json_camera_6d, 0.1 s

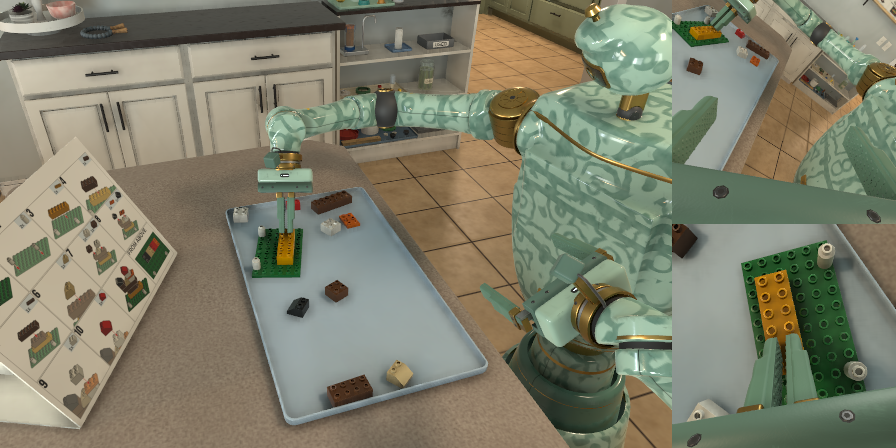R -104 7 1148, 1 100 1, -100 1 0, 6. L 252 58 727, -32 -31 90, 83 -55 11, 110. Base. Camera 707, 0 -82 -57
{"right": {"position": [-0.104, 0.007, 1.148], "rotation": [0.000, 0.008, -1.000, -1.000, 0.009, 0.000], "gripper": 0.006}, "left": {"position": [0.252, 0.058, 0.727], "rotation": [-0.461, -0.775, -0.432, 0.827, -0.552, 0.107], "gripper": 0.110}, "base": [0.000, 0.000, 0.000]}

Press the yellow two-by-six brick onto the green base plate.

{"right": {"position": [-0.105, 0.019, 1.153], "rotation": [-0.002, 0.016, -1.000, -1.000, 0.014, 0.003], "gripper": 0.008}, "left": {"position": [0.250, 0.059, 0.728], "rotation": [-0.462, -0.774, -0.432, 0.827, -0.553, 0.106], "gripper": 0.110}, "base": [0.000, 0.000, 0.000]}
